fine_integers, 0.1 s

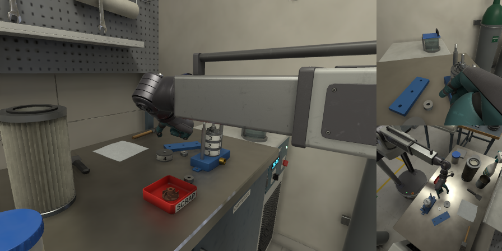R 803 -122 114, 60 -23 -77, -37 -93 0, 40, tips 15 7 122, 15 88 122, 6 36 87, -9 31 79, -18 32 71. Base. Camera 330 340 319, 64 -72 -26, -74 -67 4
80338,-12243,11412,27916,-5289,10112,3992,1520,722,12182,1499,8826,12198,592,3601,8666,-880,3135,7858,-1850,3230,7050,0,0,0

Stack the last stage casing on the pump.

82167,-12548,7353,27422,-6489,9886,4021,1518,636,12185,1568,8861,12208,589,3608,8639,-872,3144,7771,-1814,3246,7081,-16,6,-1
